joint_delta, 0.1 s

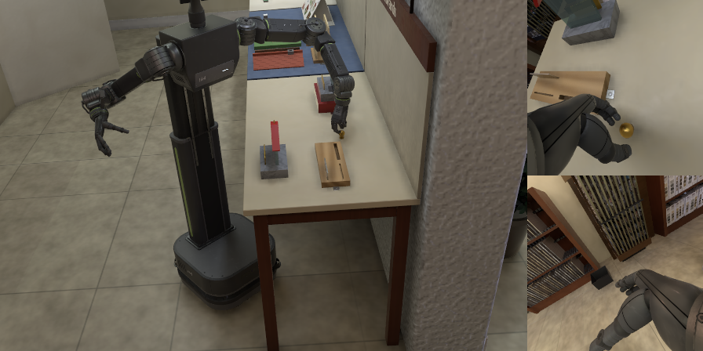R joints -55 18 82 135 80 -60 73, 234 -511 314, 79 39 -47, 27 -91 -30, 81, tips 13 -10 103, 18 89 104, 3 90 105, -11 90 102, -24 88 86. L joints 71 69 -102 88 91 -55 -63, 428 415 64, -8 48 -88, -14 86 48, 40, tips 13 -13 104, 20 -65 105, 6 -65 105, -8 -34 56, -18 -33 50. Torso joints 869. Base. Camera 1879 -1162 1246, -66 51 -55, 65 76 -7

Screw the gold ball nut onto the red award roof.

L485489498482502516492499t500500500i500500500m500500500r500500500l500500500 B500500500
